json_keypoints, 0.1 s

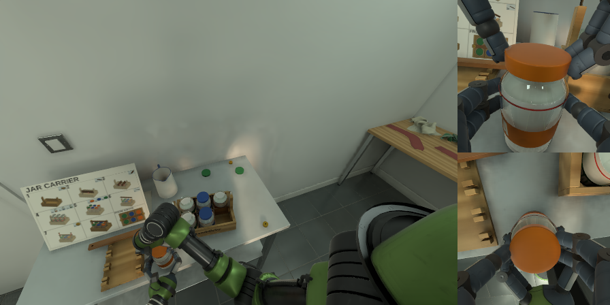R 425 139 121, 9 -1 -100, -8 -100 0, 48, tips 0 -32 145, 12 32 146, -12 33 146. L 420 137 66, 98 -1 -21, -1 -100 0, 63, tips 0 39 145, 12 -41 146, -12 -41 147. Base. Head -20 41. Camera 111 -27 808, 71 -26 -65, -34 -94 0
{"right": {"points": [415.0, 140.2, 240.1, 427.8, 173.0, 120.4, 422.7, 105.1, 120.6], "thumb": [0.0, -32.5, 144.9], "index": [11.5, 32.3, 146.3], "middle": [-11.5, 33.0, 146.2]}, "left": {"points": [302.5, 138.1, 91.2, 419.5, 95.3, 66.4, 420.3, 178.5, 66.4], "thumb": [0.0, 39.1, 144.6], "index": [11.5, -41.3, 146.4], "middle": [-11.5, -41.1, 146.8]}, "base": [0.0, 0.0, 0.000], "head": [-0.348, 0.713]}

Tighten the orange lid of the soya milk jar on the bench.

{"right": {"points": [415.5, 141.8, 240.5, 433.3, 164.6, 121.1, 417.8, 114.0, 120.8], "thumb": [0.0, 2.1, 130.5], "index": [11.5, 3.6, 137.5], "middle": [-11.5, 4.0, 137.5]}, "left": {"points": [302.2, 138.1, 91.0, 419.5, 103.2, 66.3, 419.7, 171.8, 66.0], "thumb": [0.0, 2.9, 133.1], "index": [11.5, -10.2, 139.4], "middle": [-11.5, -10.9, 139.8]}, "base": [0.1, -0.1, 0.000]}
